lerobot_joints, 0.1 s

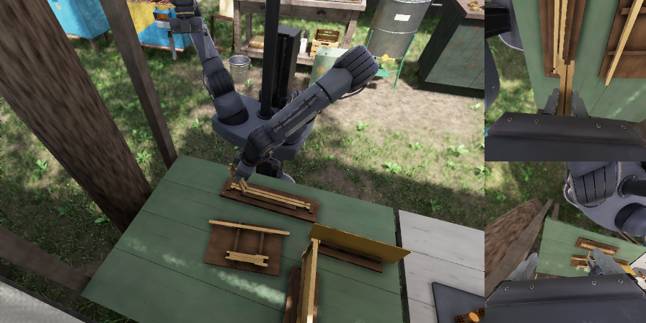R joints -47 -30 -1 102 -18 105 4, 205 -217 449, 24 17 -96, -57 82 0, 110. L joints 20 26 34 112 -18 44 -54, 418 109 160, 4 -38 -93, 97 23 -5, 24. Torso joints 515. Base. Camera 868 404 845, -56 -35 -75, -51 86 -2
{"right_j1.pos": -46.8, "right_j2.pos": -30.5, "right_j3.pos": -1.1, "right_j4.pos": 101.9, "right_j5.pos": -18.2, "right_j6.pos": 104.9, "right_j7.pos": 3.6, "right_grip.pos": 100, "left_j1.pos": 20.2, "left_j2.pos": 26.1, "left_j3.pos": 33.6, "left_j4.pos": 112.2, "left_j5.pos": -17.9, "left_j6.pos": 44.5, "left_j7.pos": -53.6, "left_grip.pos": 22, "t1.pos": 515.2, "forward.pos": 0.0, "left.pos": 0.0, "turn_left.pos": 0.0}

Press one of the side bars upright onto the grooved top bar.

{"right_j1.pos": -46.8, "right_j2.pos": -30.5, "right_j3.pos": -1.1, "right_j4.pos": 101.9, "right_j5.pos": -18.3, "right_j6.pos": 104.9, "right_j7.pos": 3.7, "right_grip.pos": 100, "left_j1.pos": 30.4, "left_j2.pos": 26.1, "left_j3.pos": 40.4, "left_j4.pos": 119.2, "left_j5.pos": -9.7, "left_j6.pos": 34.9, "left_j7.pos": -64.2, "left_grip.pos": 0, "t1.pos": 515.2, "forward.pos": -0.3, "left.pos": 0.2, "turn_left.pos": 0.0}
